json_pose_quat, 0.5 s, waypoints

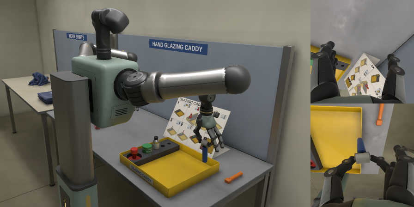R 411 -294 224, 5 2 -100, 10 -99 -1, 33, tips 0 -25 144, 23 81 144, 0 25 146, -23 82 144. L 489 348 239, 17 0 -98, 86 49 15, 126, tips 0 76 145, 23 -74 147, 0 -74 147, -23 -74 147. Base. Camera -500 -1022 772, 61 74 -30, 77 -63 1
{"right": {"position": [0.411, -0.294, 0.224], "rotation": [0.007, -0.998, -0.050, -0.027], "gripper": 0.033, "thumb": [0.000, -0.025, 0.144], "index": [0.023, 0.081, 0.144], "middle": [0.000, 0.025, 0.146], "ring": [-0.023, 0.082, 0.144]}, "left": {"position": [0.489, 0.348, 0.239], "rotation": [0.074, 0.504, 0.859, 0.046], "gripper": 0.126, "thumb": [0.000, 0.076, 0.145], "index": [0.023, -0.074, 0.147], "middle": [0.000, -0.074, 0.147], "ring": [-0.023, -0.074, 0.147]}, "base": [0.000, 0.000, 0.000]}

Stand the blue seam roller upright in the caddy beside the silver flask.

{"right": {"position": [0.425, -0.176, 0.233], "rotation": [0.011, -1.000, -0.005, 0.005], "gripper": 0.019, "thumb": [0.000, 0.001, 0.133], "index": [0.023, 0.078, 0.145], "middle": [0.000, -0.014, 0.127], "ring": [-0.023, 0.078, 0.145]}, "left": {"position": [0.489, 0.349, 0.238], "rotation": [0.075, 0.504, 0.859, 0.045]}}
